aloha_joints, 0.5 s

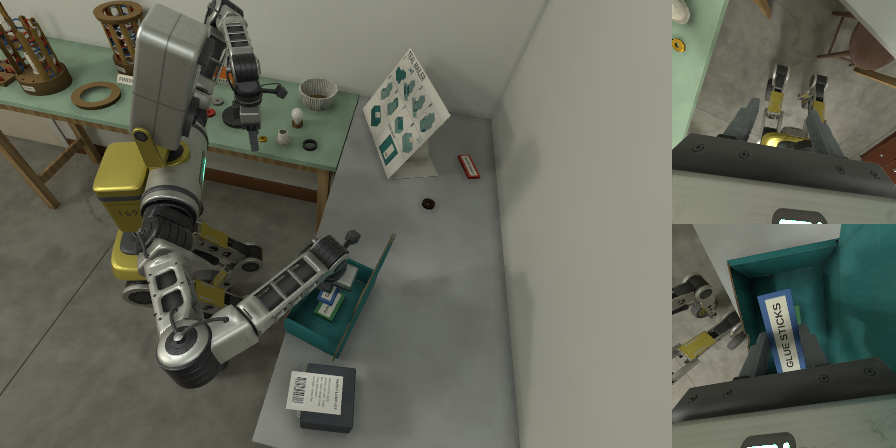R joints 129 69 -122 111 -70 77 -23, 417 -288 119, 13 23 -97, 87 -50 0, 38. L joints 148 41 -101 127 -39 88 81, 240 121 240, 0 0 -100, 0 -100 0, 63. Torso joints 269. Base. Camera 312 -709 907, 14 60 -79, 99 -13 7
[2.581, 0.715, -1.769, 2.214, -0.683, 1.540, 1.407, 0.57, 2.255, 1.210, -2.122, 1.929, -1.223, 1.342, -0.402, 0.35, 0.269, 0.000, 0.000, 0.000]

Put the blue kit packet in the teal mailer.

[2.581, 0.715, -1.769, 2.215, -0.683, 1.540, 1.407, 0.57, 2.090, 1.236, -2.182, 1.962, -1.378, 1.153, -0.323, 0.31, 0.269, 0.000, 0.000, 0.000]
